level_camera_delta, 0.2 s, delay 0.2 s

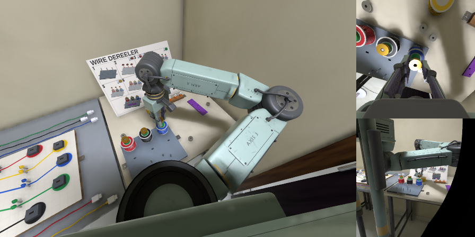R -79 442 322, 0 100 0, 61 0 79, 27. Base. Head -10 54. Camera 1338, 0 81 59, 100 0 0

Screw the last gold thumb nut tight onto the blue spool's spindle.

R500505500500500500495 B500500500
